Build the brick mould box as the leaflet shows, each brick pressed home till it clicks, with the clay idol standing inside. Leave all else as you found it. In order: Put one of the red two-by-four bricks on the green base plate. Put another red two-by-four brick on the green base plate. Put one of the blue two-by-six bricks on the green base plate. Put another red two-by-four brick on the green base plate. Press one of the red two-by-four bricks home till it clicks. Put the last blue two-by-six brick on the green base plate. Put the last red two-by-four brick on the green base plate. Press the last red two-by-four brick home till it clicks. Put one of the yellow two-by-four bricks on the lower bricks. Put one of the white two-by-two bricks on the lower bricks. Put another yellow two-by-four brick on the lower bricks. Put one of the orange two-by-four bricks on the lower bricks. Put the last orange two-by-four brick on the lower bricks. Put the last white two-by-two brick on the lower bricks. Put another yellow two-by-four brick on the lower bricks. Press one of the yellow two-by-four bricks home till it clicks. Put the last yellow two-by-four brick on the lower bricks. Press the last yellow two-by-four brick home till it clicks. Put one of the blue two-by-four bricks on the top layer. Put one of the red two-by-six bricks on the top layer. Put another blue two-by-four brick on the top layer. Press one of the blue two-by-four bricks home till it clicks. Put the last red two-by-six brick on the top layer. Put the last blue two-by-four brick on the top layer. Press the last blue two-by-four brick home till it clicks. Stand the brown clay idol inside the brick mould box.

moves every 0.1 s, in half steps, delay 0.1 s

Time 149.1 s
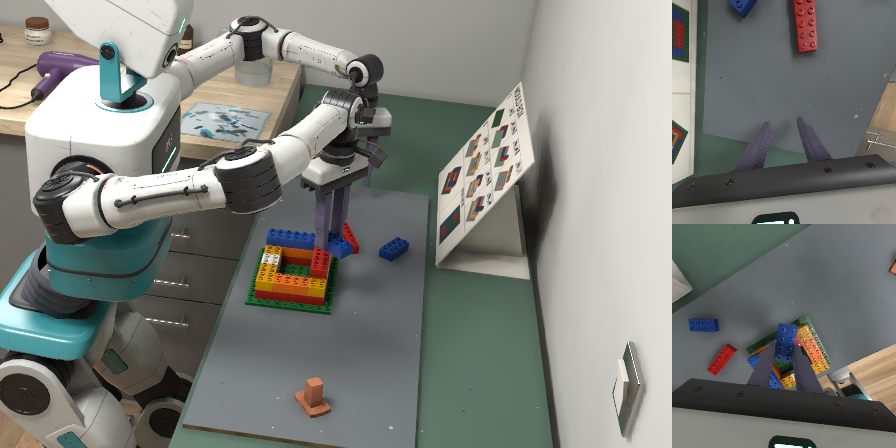C529 R518722628500600500435500424030e484657561 L532738720500600500403500474048e469673760

R475500478499462502500
R477502479499462502500
R478504477500462500500e490500475
R478508477500462500500
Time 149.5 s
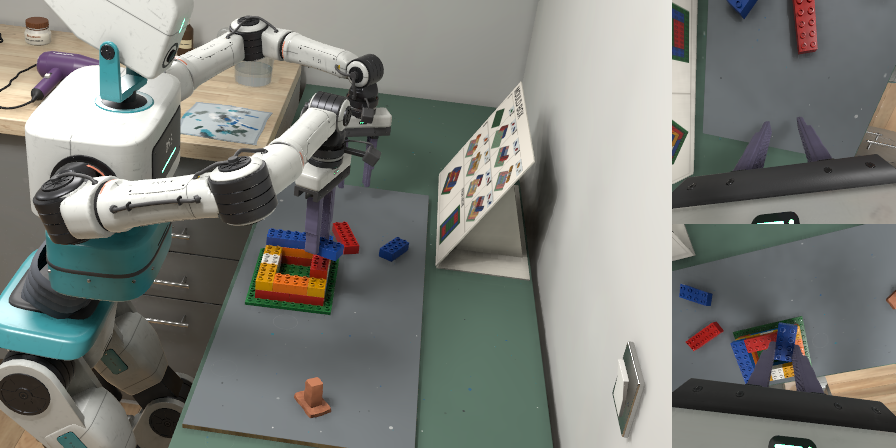C529 R512722624500600500460500409030e483658554 L532738720500600500403500474048e469673760

R478512477499464502500
R481522481499468502500
R485528486500476500500
R490524493500486500500
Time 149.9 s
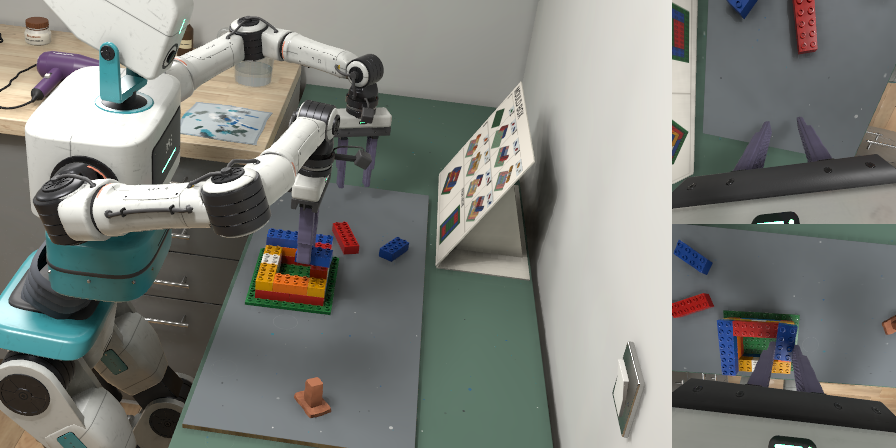C529 R508725619500600500486500401030e481660548 L532738720500600500403500474048e469673760

R496516498
R500508500 L500500500
R500504500
hold
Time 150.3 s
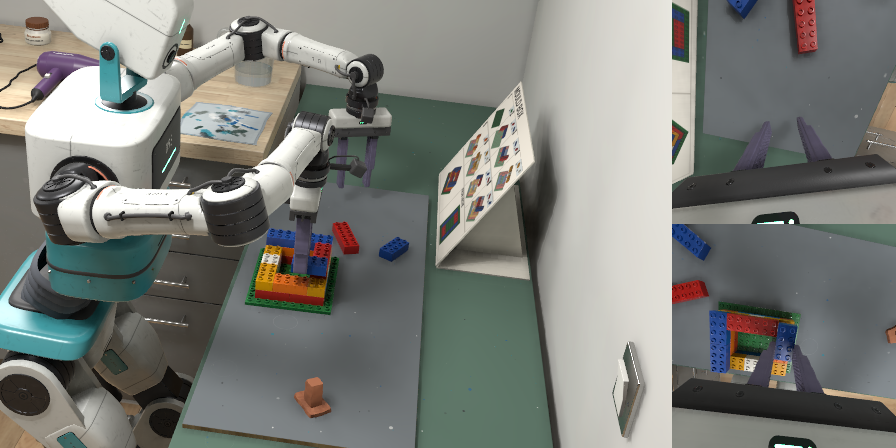C529 R507729618500600500492500400030e481662547 L532738720500600500403500474048e469673760

R500502500
hold
hold
hold
R503510499
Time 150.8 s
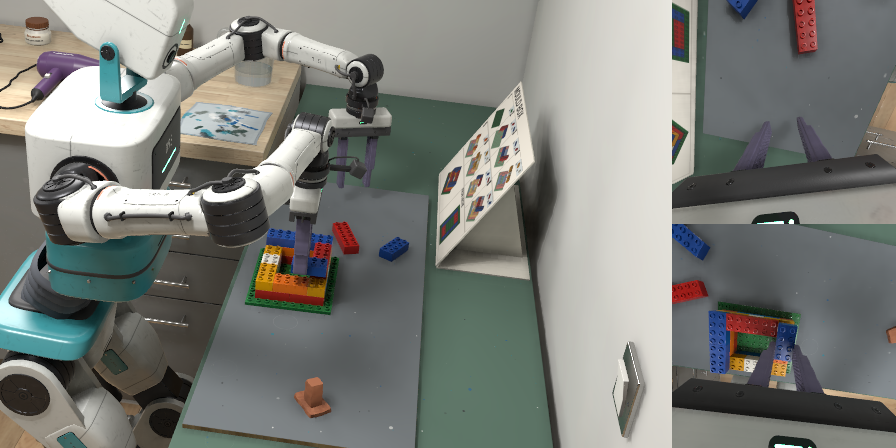C529 R507729618500600500492500400030e481662547 L532738720500600500403500474048e469673760

R504520500
R503524499
R502520501
R501514503
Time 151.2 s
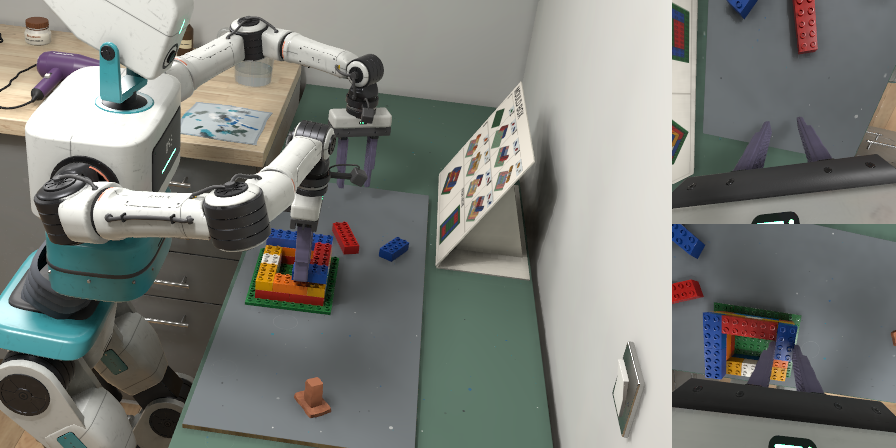C529 R507733618500600500492500400030e482664547 L532738720500600500403500474048e469673760

R499510502
R497506501
R497504501
R496506500
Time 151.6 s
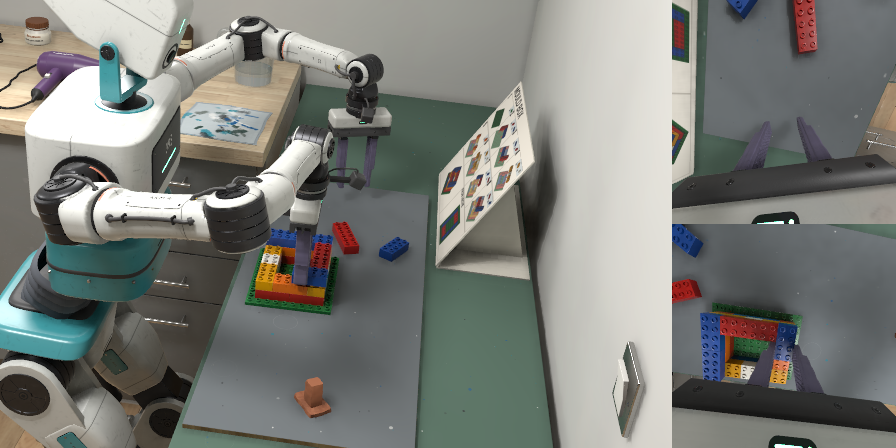C529 R507735618500600500492500400030e482665547 L532738720500600500403500474048e469673760

R495506502
R496508500
R500510500
R500508500499500502500
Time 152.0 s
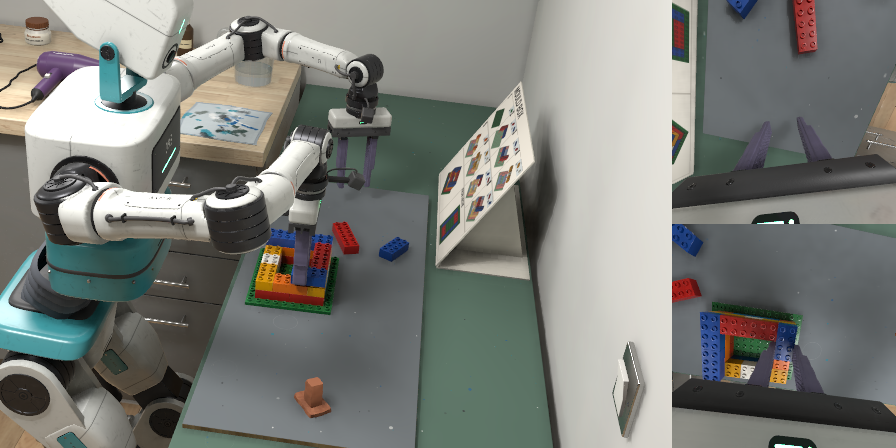C529 R507735618501600500492500400030e482665547 L532738720500600500403500474048e469673760

hold
hold
R502500501500500500500
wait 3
R500500500
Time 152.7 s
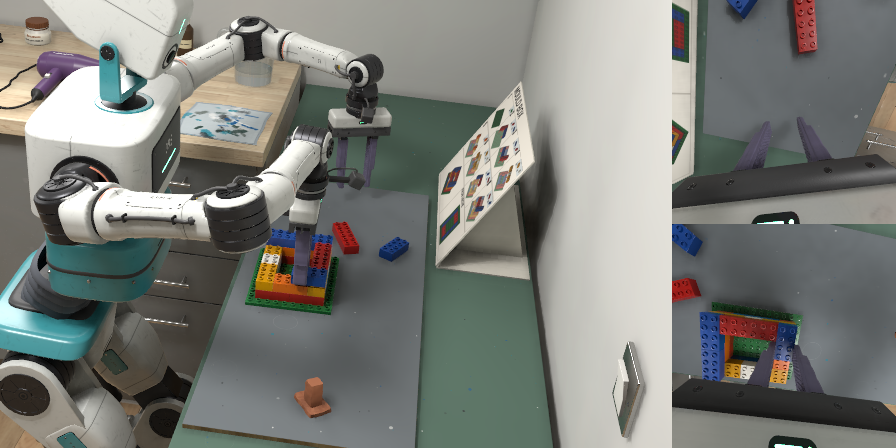C529 R507735618500600500492500400030e482665547 L532738720500600500403500474048e469673760

hold
hold
hold
R500500500500500500510
R500500500500500500508
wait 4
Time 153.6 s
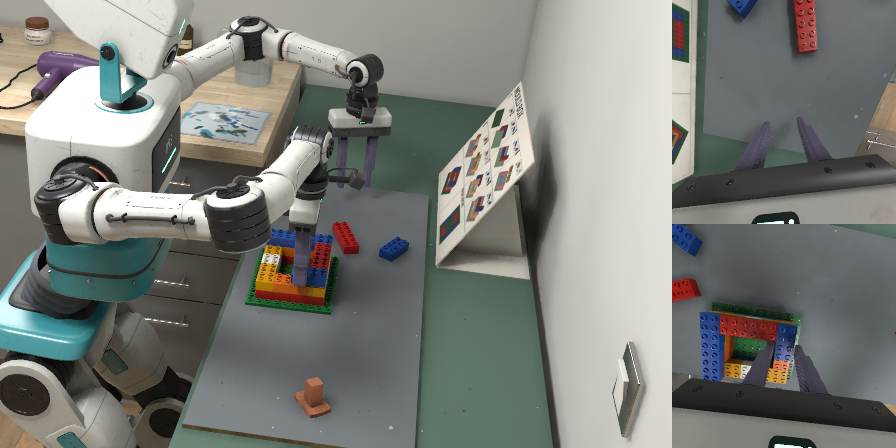C529 R507735618500600500492500400038e482665547 L532738720500600500403500474048e469673760

R500496500
R500476500
R504460493
R515472472
R522496457
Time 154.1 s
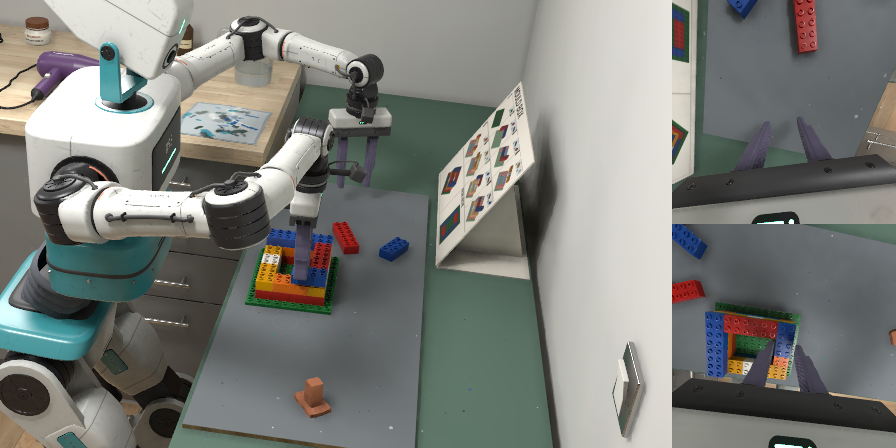C529 R507730618500600500492500400038e482663547 L532738720500600500403500474048e469673760

R516514470
R505520491
R500522500
R500530500
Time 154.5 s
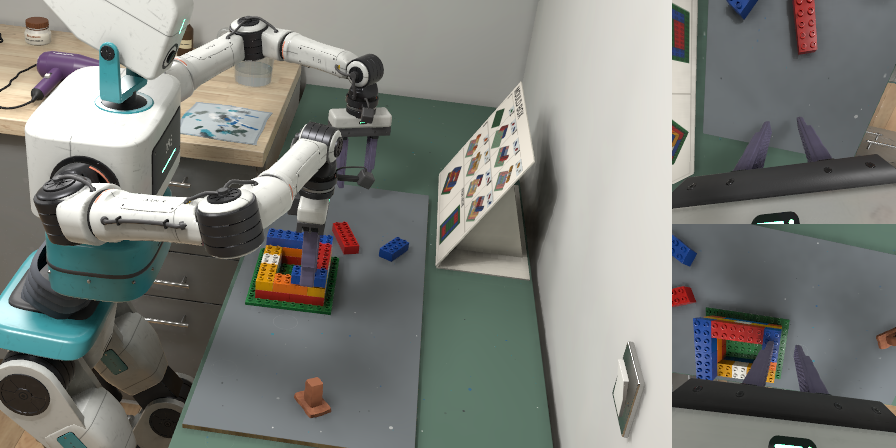C529 R510730612500600500492500400038e480665543 L532738720500600500403500474048e469673760

R501532498
hold
hold
R500510500 L500490478
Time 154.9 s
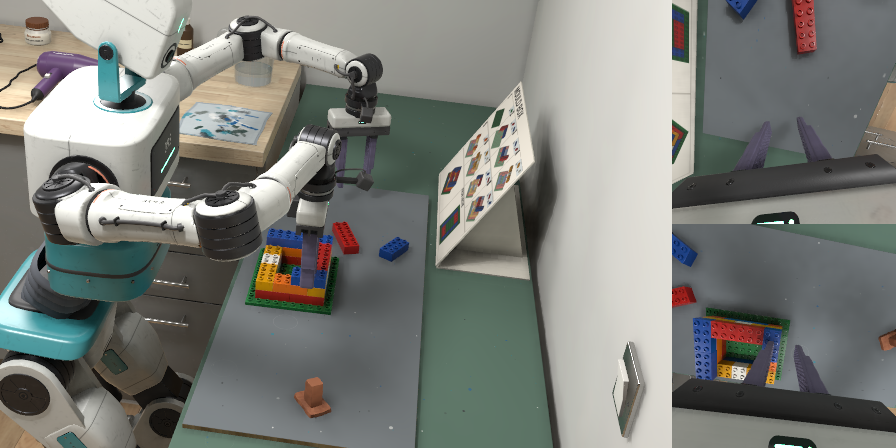C529 R510731612501600502492502400038e480666542 L532738720500600500403500474048e469673760

R500496496496502503507 L499480450
R501486480497508501500 L496480424
R502480461498518499500 L493484404
R503484441498526499500 L491494392
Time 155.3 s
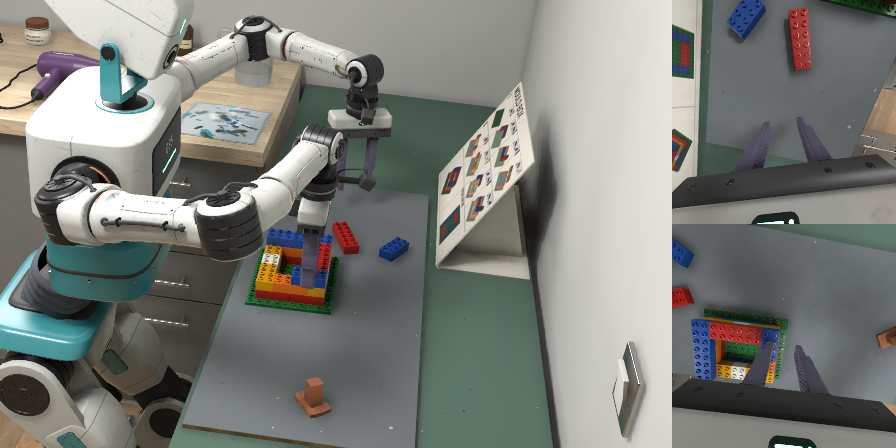C529 R510730610500600500490500401045e479665541 L532735710500600500403500474048e473671757

R507490425498532499500e465494450 L491500392e547482448
R507496416500536500500e460496448 L491506396e545484444
R507498416500538500500 L493512404e543492443
R507500416499538502500 L495518427e531500457
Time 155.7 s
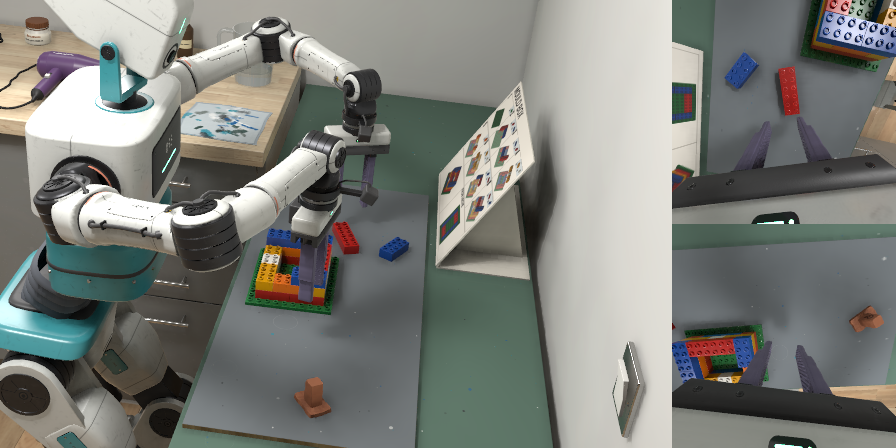C529 R512728592500600500463500407045e469664528 L529735684500600501403500474048e486668742

R507502416499536502500 L497520453
R507504416500536500500 L498512479
R507504416498536499500
R507506416498536499500 L500500500
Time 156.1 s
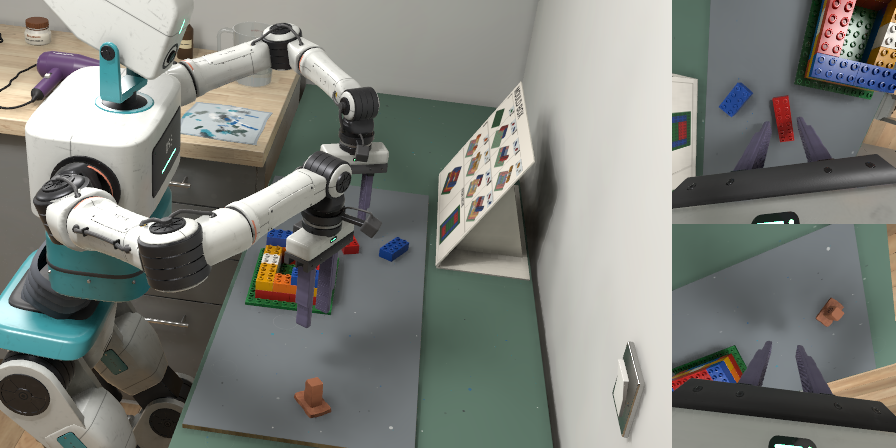C529 R513728576500600501441501419045e462666520 L529738675500600501404500474048e488668738

R506508418500536500500
R505512420500536500500
R507514425499534502500
R505516442499526502500
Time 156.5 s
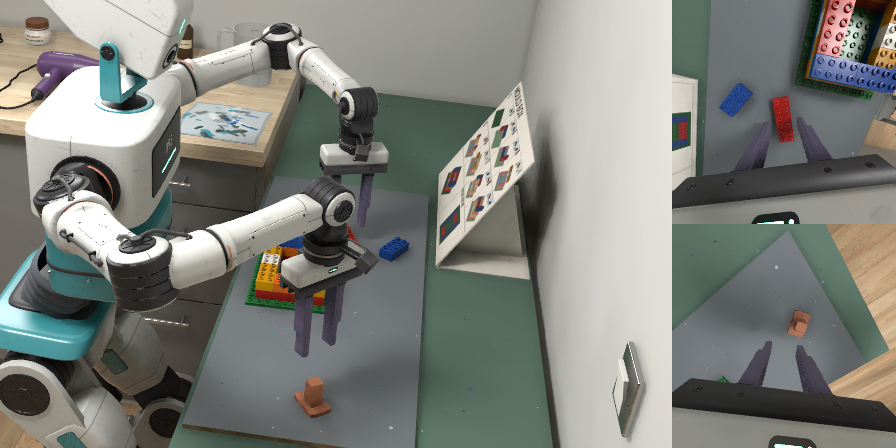C529 R515730557500600501421501439045e454670513 L529738675500600500403500474048e488668738

R504518462498516499500e483504489
R503512481498508499500e491498495
R500502496
hold
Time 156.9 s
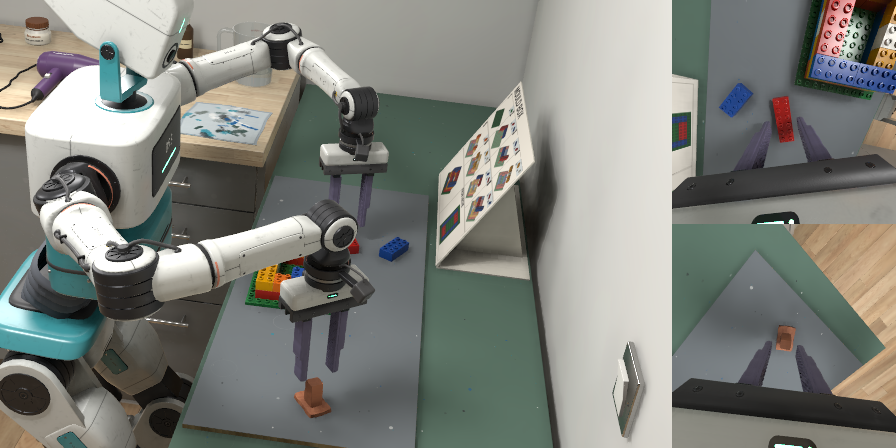C529 R516733548500600500413500450045e450671511 L529738675500600500403500474048e488668738

hold
L500526500
L500548500500500500495
L500542500
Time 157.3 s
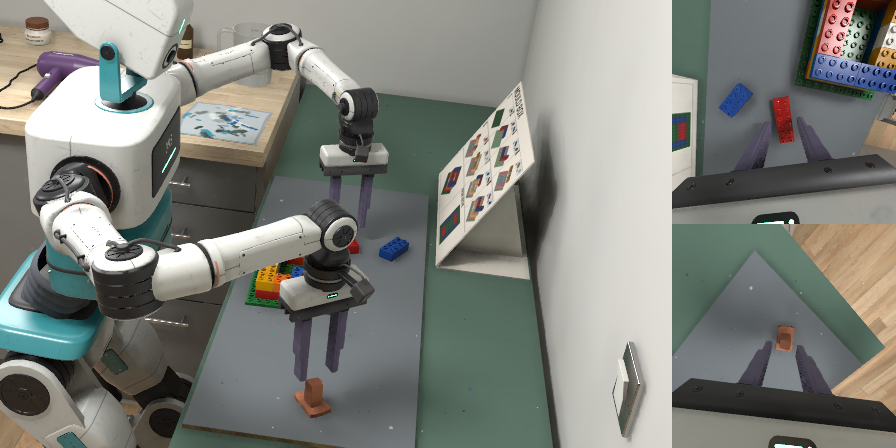C529 R515733548500600500413500450045e450671511 L529740675500600500403500474048e488669738

L500524500
L500510500
hold
hold
